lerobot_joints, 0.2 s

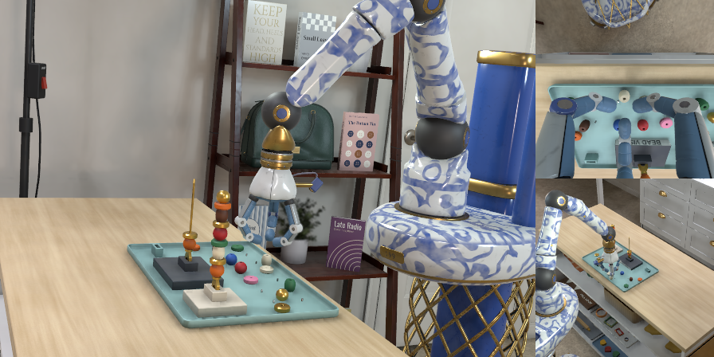R joints -20 34 -39 119 34 39 -84, 451 -84 48, 0 -1 -100, 73 68 0, 25, tips 0 -21 132, 17 10 132, -18 10 132. Torso joints 528. Camera 1315 866 406, -66 -73 -18, -75 65 9
{"j1.pos": -20.4, "j2.pos": 33.9, "j3.pos": -39.0, "j4.pos": 118.6, "j5.pos": 33.5, "j6.pos": 38.7, "j7.pos": -83.6, "grip.pos": 18, "thumb_x.pos": 0.0, "thumb_y.pos": -21.1, "thumb_z.pos": 132.3, "index_x.pos": 17.5, "index_y.pos": 10.2, "index_z.pos": 132.1, "middle_x.pos": -17.9, "middle_y.pos": 10.5, "middle_z.pos": 132.1, "t1.pos": 527.7}

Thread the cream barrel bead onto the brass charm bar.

{"j1.pos": -20.4, "j2.pos": 33.9, "j3.pos": -39.0, "j4.pos": 118.5, "j5.pos": 33.5, "j6.pos": 38.7, "j7.pos": -83.6, "grip.pos": 14, "thumb_x.pos": 0.0, "thumb_y.pos": -18.8, "thumb_z.pos": 131.0, "index_x.pos": 13.1, "index_y.pos": 7.9, "index_z.pos": 129.9, "middle_x.pos": -13.5, "middle_y.pos": 8.2, "middle_z.pos": 129.9, "t1.pos": 527.7}
